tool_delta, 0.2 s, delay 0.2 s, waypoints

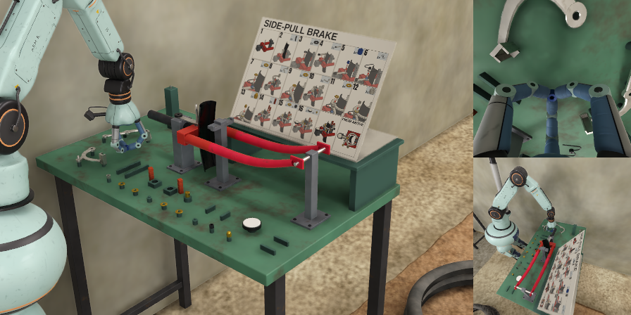R -338 808 1750, 1 100 0, 37 0 93, 10, tips 0 -12 132, 11 7 131, -11 6 132. Base. Camera 826, -1 43 90, 100 3 0

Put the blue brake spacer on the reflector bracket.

R486473457500500503490t500505496i492495495m508495495 B500500500
